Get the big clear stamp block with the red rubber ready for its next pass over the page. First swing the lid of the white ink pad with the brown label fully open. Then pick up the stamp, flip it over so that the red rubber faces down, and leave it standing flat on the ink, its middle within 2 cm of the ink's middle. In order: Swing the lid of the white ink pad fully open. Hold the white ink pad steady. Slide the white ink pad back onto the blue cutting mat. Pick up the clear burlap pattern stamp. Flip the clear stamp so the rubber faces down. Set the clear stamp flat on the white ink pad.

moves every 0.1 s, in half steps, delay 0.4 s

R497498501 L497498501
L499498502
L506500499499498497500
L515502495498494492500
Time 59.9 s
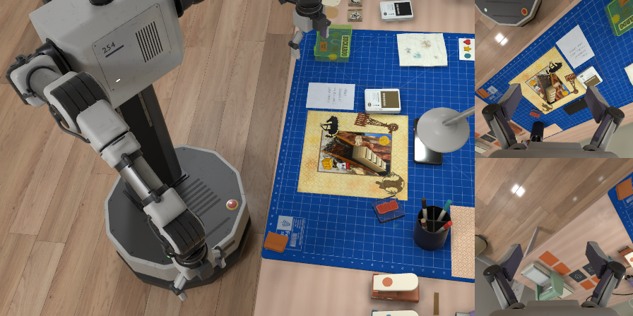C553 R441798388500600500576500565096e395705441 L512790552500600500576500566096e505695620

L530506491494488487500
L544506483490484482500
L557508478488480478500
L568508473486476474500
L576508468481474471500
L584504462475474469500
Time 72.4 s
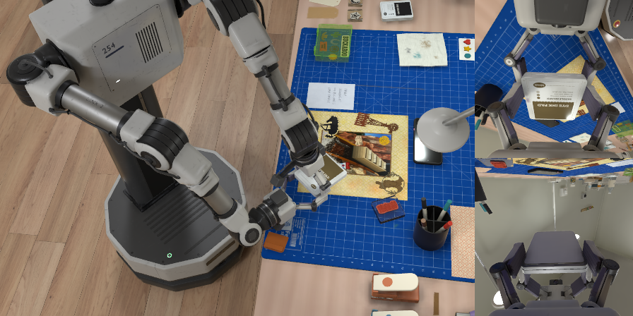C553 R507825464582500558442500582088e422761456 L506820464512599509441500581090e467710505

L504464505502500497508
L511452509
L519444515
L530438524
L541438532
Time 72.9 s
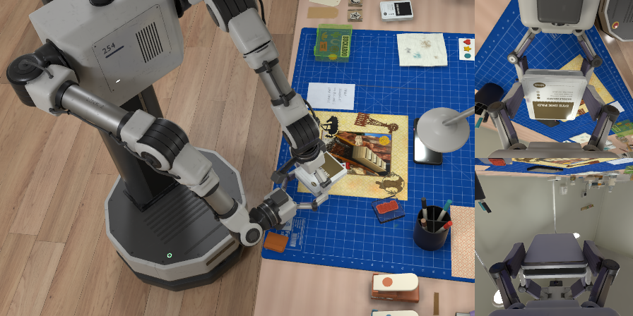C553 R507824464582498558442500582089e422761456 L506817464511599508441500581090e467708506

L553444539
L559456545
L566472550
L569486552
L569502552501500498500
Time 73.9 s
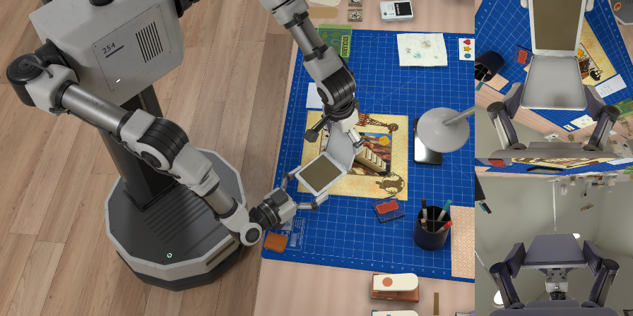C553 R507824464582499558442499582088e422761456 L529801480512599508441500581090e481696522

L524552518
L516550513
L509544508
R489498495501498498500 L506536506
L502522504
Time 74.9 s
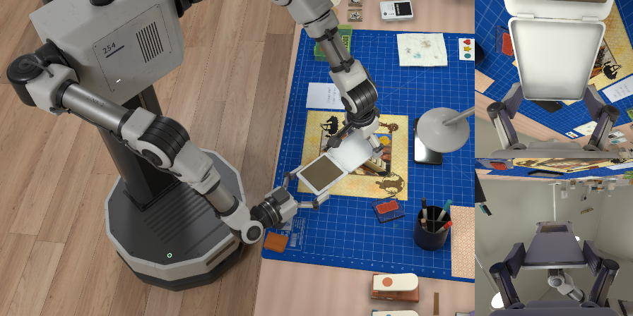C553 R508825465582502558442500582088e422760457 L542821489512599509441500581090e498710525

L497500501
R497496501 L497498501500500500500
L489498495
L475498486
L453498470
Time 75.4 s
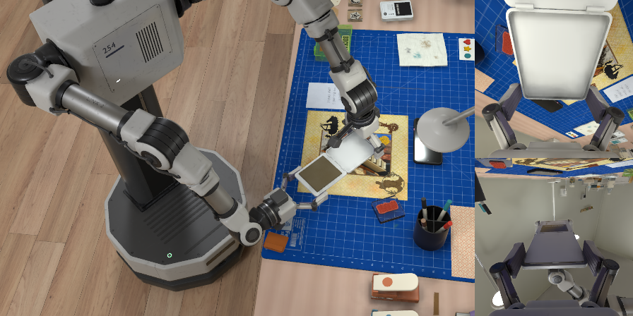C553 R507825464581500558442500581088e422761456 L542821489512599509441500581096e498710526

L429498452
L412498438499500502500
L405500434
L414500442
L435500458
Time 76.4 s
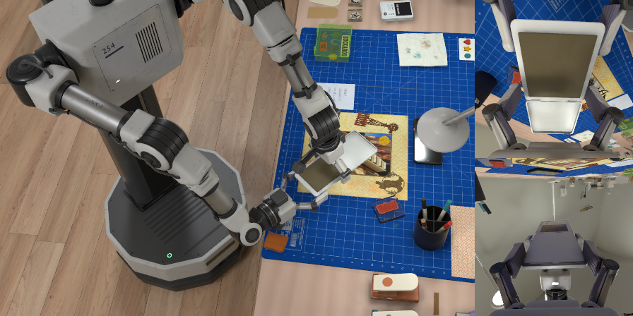C553 R507825464581500558442500581088e422761456 L518822472512599509441500581096e479710511

L496494502503500495500
L497490505507500490482
hold
hold
hold
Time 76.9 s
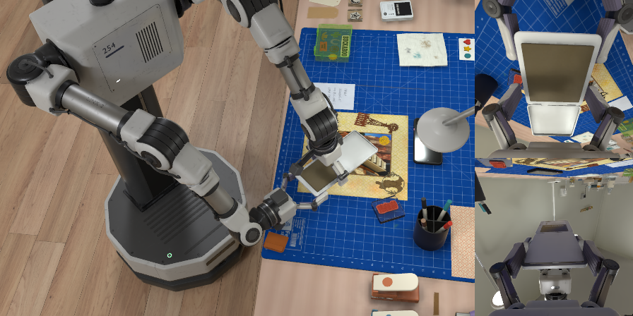C553 R507825464581500558442500581088e422761456 L517822471512599508441500581096e478710510

R499498502500500500510 L499498502
hold
hold
hold
hold
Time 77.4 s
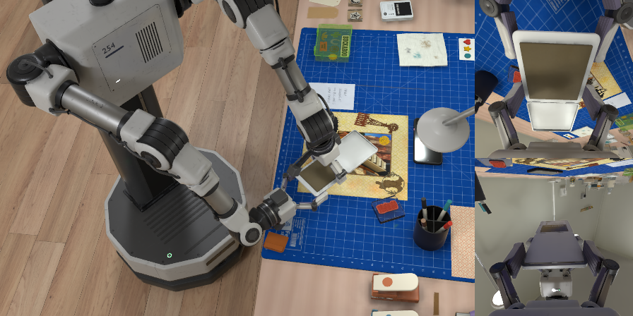C553 R507825464581500558442500581088e422761456 L517821472516598511441500581089e476709509

hold
L508498510
L524498522
L544502545500504500500
L559508567500510500500
L563518586500518500500
L561526597500524500500
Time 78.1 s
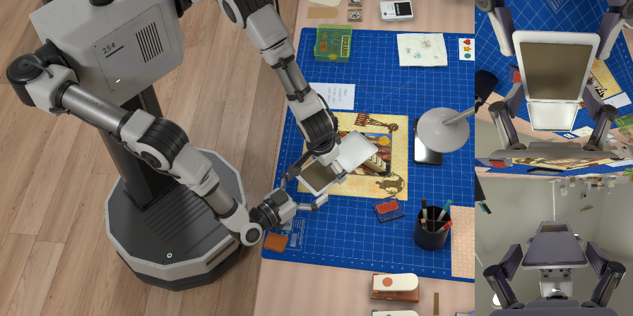C553 R507825464581500558442500581096e422761456 L518821472516598511441500581088e476709509

L558532602500526500500
L558534605502528501500
L560534603502528501500
L560534603502528501500
L558534602500528500500
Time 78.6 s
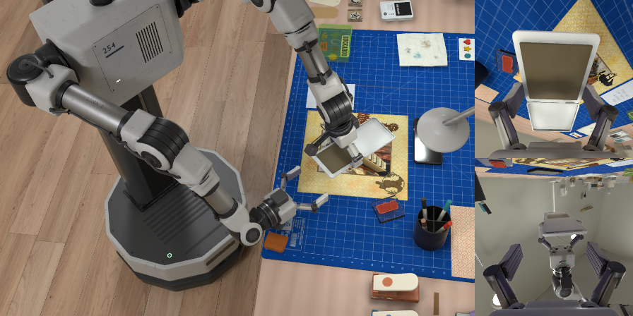C553 R507825464581500558442500581096e422761456 L531824488516598509450500587088e491708520

L557534604500528500500
L557534604500528500500
L558534605503528499500
L560534606503528499500
L560534606503528499500
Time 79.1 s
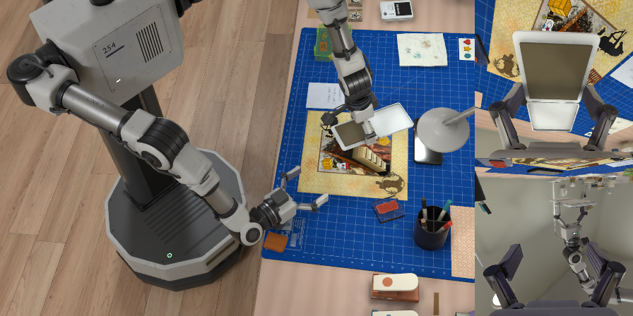C553 R507825464581500558442500581096e422761456 L546833513515599504471500596088e510712541

L560534603500526500500
L556538601502526501500
L549548589502520501500
L541556572501514498500
L528560552
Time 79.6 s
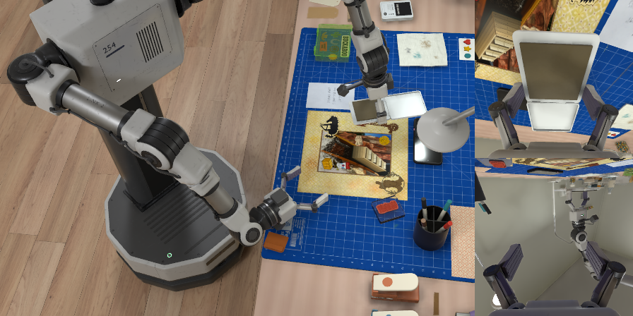C553 R507825464581500558442500581096e422761456 L561842537514599501495500600088e523720566

L517554533
L506536516501502498500
L501518506501502498510
L497504501
hold
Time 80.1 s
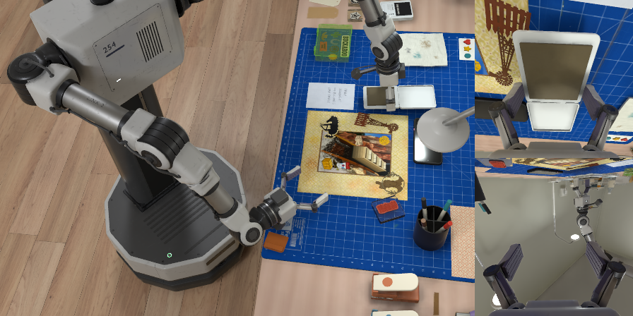C553 R507825464581500558442500581096e422761456 L573855557513599498510501600088e528734579

L494496501
hold
hold
hold
hold
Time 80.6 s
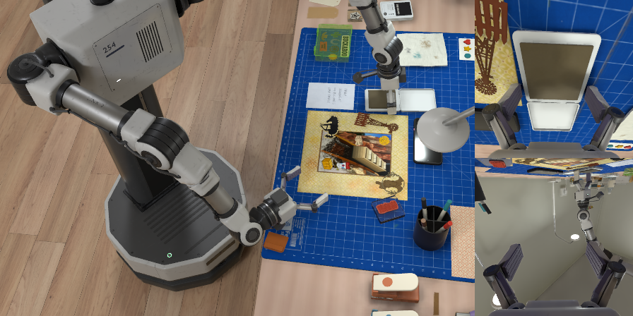C553 R507825464581500558442500581096e422761456 L574861559514599499510500599096e529739577

hold
L493494500
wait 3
L496484500
L494472498
L493456486500504500500
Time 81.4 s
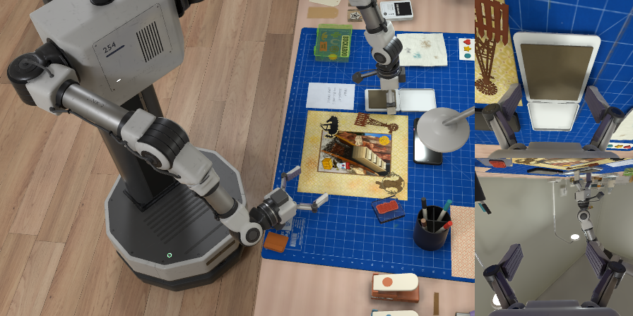C553 R507825464581500558442500581096e422761456 L574861559514599499510500599096e529738577

L487450468500512500500
L482454436499524497500
R496498500 L477462411498534496500
L475470395498538496500
L474472393497540498500
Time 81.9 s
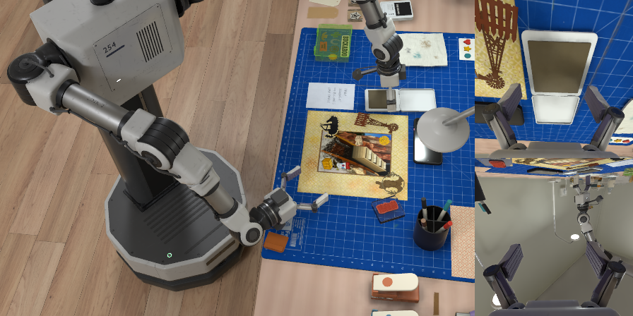C553 R507825464581500558442500581096e422761456 L573855557514599498512500599096e529735579

L473472392497540498500
L473472392495542497500
L471474393495540497500
L473480392495540497500
L474490390496540495500
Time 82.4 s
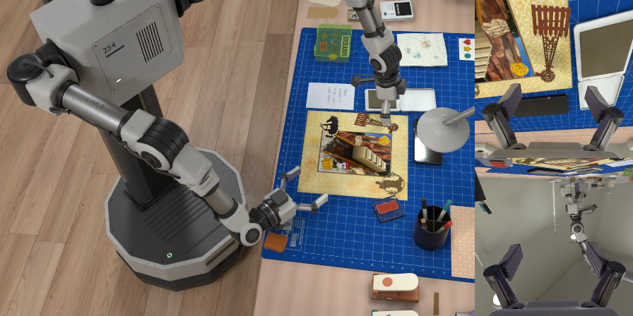C553 R507825464581500558442500581096e422761456 L569848534515599493540501592096e526728566

L474500390496542495500
L474508390495542497500
L474512390495542497500
L474514390495540497500
L475514391495540497500
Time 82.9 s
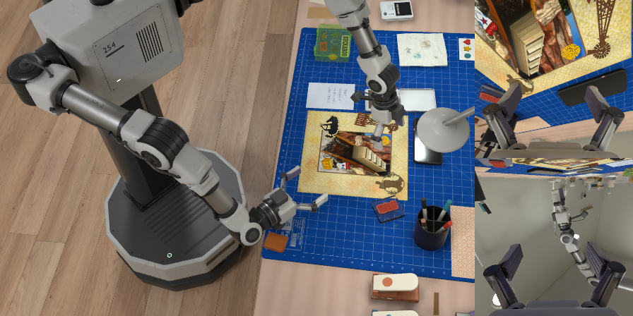C553 R507825464581500558442500581096e422761456 L563844508514598486568501573096e519726547

L475514391495540497500
L475514395495538497500
L478510419495530497500
L484508444497522498500
L492502471
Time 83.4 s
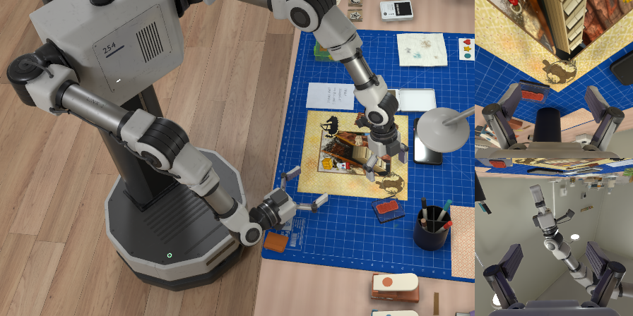C553 R507825464581500558442500581096e422761456 L558847481510597479589500546096e511735530

L495500490
hold
hold
hold
hold
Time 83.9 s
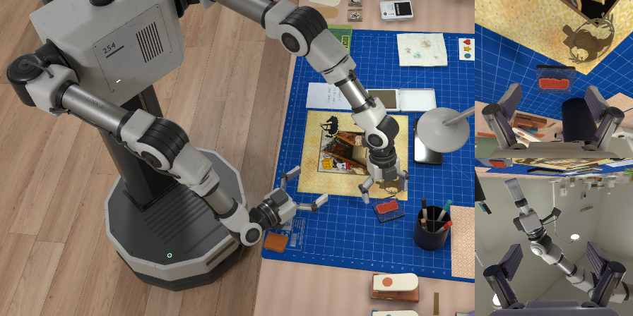C553 R507825464581500558442500581096e422761456 L554850466507597476596500528096e505746521

L499498502
hold
L499498502500502500500
hold
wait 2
L498508496500500500496
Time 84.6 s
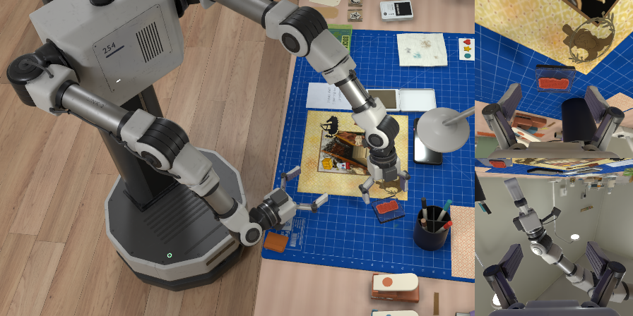C553 R507825464581500558442500581096e422761456 L555850466508597475596500528096e505746521

L498518492
L498532492
L498538492498500499500
L498536496
L497524501
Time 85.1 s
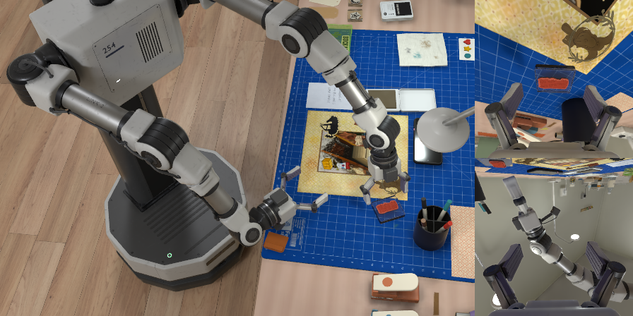C553 R507825464581500558442500581096e422761456 L555851465507597475596500528092e505747521

L496510502
hold
hold
L496496502500500500468
hold
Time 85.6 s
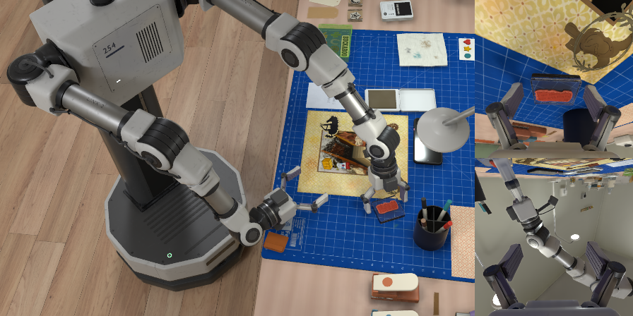C553 R507825464581500558442500581096e422761456 L555859464507597475596500527092e504758521

hold
hold
hold
hold
L498486503
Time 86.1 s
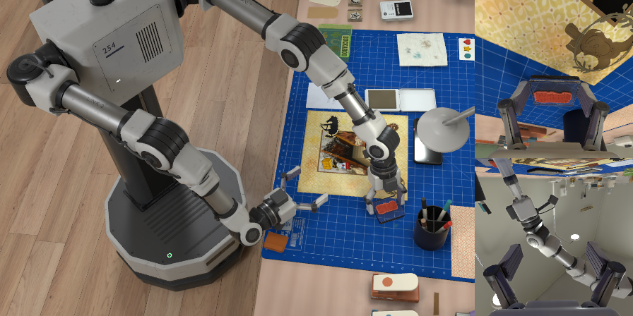C553 R507825464581500558442500581096e422761456 L555859464507597475596500527072e504758521

L494474506500502500500
L486456510500510500500
L475448513500518500500
L467448514500530500500
L461456513500538500500
L456460512502542501500
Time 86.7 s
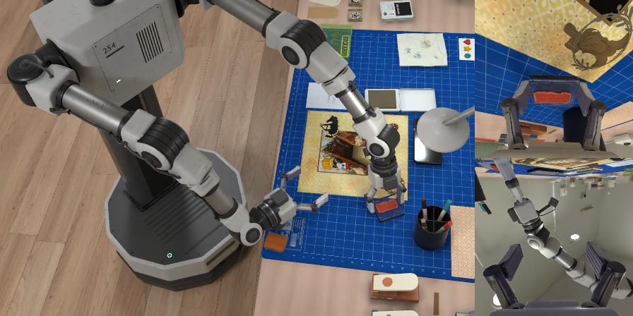C553 R507825464581500558442500581096e422761456 L555856464507596475596500527071e505756521

L455460511502544501500
L455460511502544501500
L455460511500544500500
L455460511500542500500
L455462511500544500500
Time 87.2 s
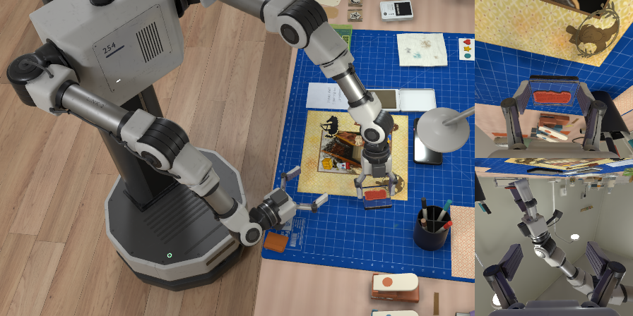C553 R507825464581500558442500581096e422761456 L547846467500596474600500499071e505740522

L456462512502544501500
L456462512502544501500
L456462512502542501500
L455462511500542500500
L455460511500544500500
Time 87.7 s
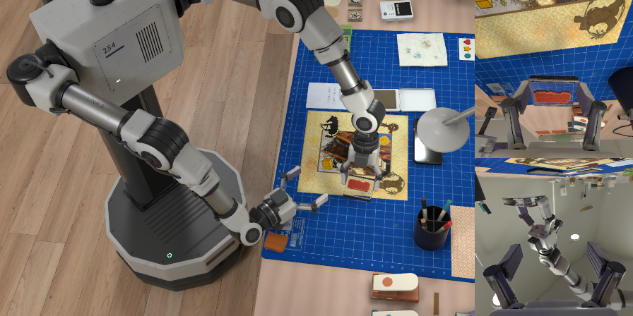C553 R507825464581500558442500581096e422761456 L537837470491597475593499464071e503728522

L456462509500544500500
L457464508502540501500
L456470502502534501500
L450478489500522500500
L446488477499512502500
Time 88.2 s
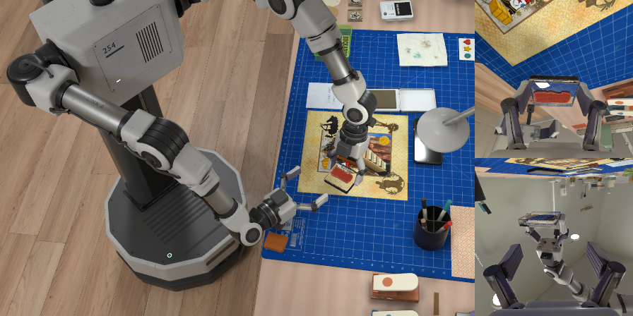C553 R507825464581500558442500581096e422761456 L527828473483597481574499433071e499718523

L454494475
L467496481
L483496489500500500500
hold
hold
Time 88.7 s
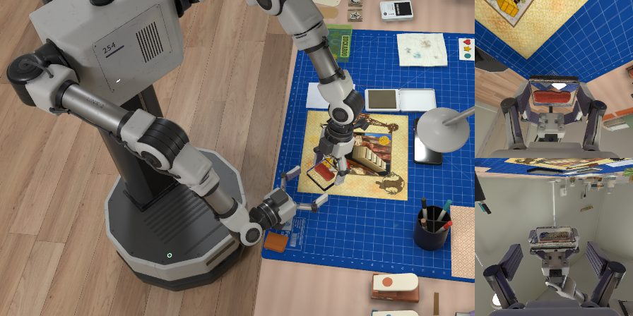C553 R507825464581500558442500581096e422761456 L516823470479597485558500419071e493712520

hold
R497498501500500500464
hold
hold
hold
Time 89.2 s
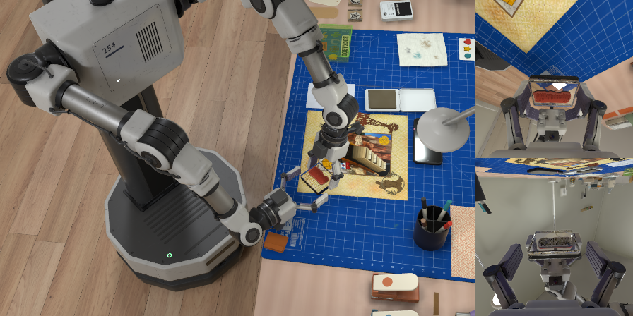C553 R507825464581500558442500581096e422761456 L513823468479597485558500419071e490711517

hold
hold
L497498501500500500525
hold
hold
hold
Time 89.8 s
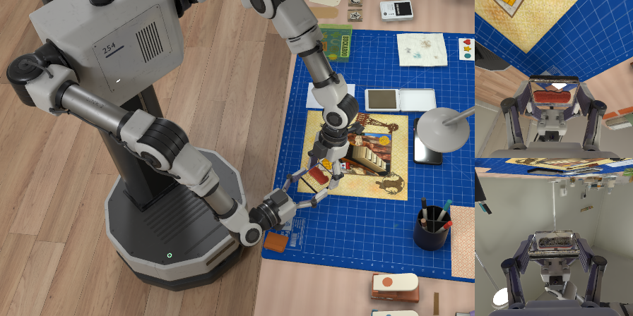C553 R507825464581500558442500581071e422761456 L513823468479597485558500419071e490711517

hold
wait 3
R497496501529500521500
R497496501558500543500
R496496502583500559500
R496498502593500565500
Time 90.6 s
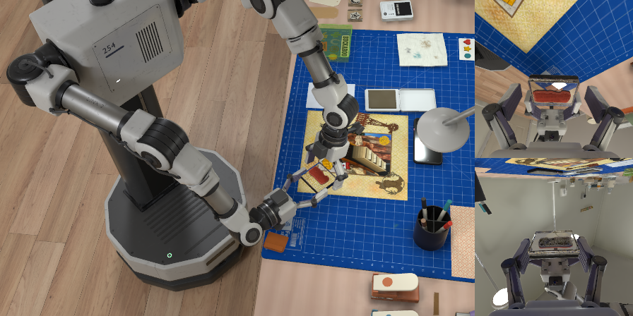C553 R507825464581500558442500581071e422761456 L513823468479597485558500419096e490712517

R496498502600500570500
R497498501601498573500
R497496501601500573500
R497496501601500573500
R497496501602500571500
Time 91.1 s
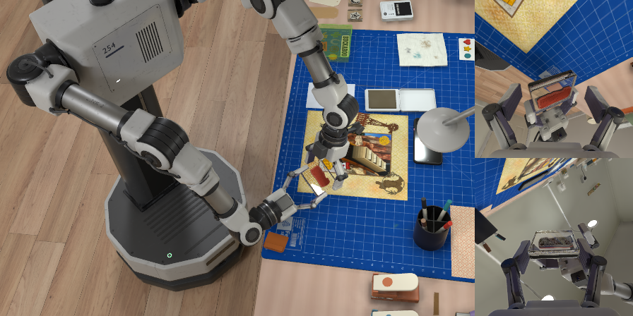C553 R507825464582500558452444567071e422760456 L513823468479597485558500419096e490712517

R496498502602500571500
R497498501601500573500
R497498501601500573500
R497498501601500573500
R496498502600500570500
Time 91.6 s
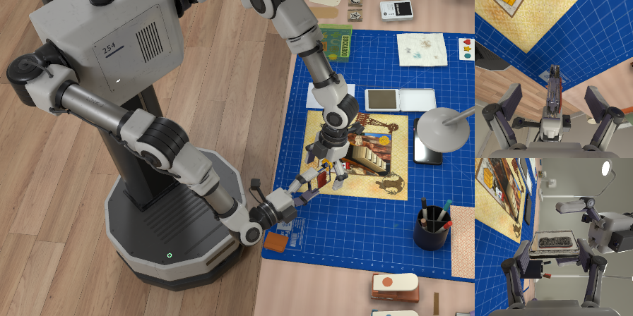C553 R507824464581500558504400495071e422760456 L513823468479597485558500419096e490712517

R497496501592500564500
R497496501580500557500
R497496501551500535500
hold
hold
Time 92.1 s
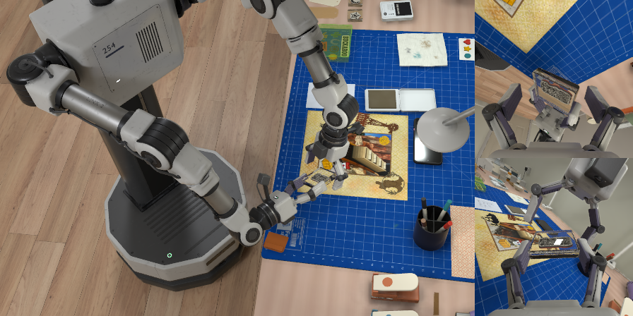C553 R507825464581500558552455427071e422761456 L513823468479597485558500419096e490712517

hold
L497498501500500500464
hold
R497498501500500500500
hold
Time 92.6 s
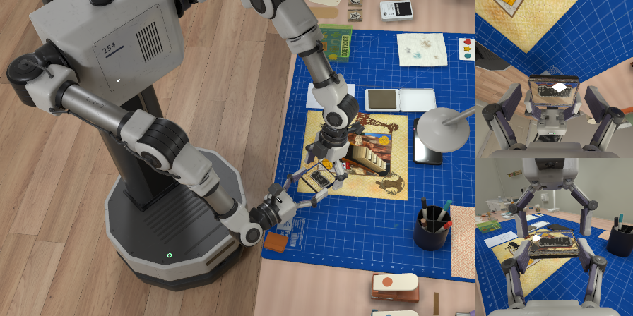C553 R507825464581500558558500419071e422761456 L513823468479597485558500419096e490712517

R496496502
hold
R496496502500500500525 L497498501498500499500
hold
hold
hold
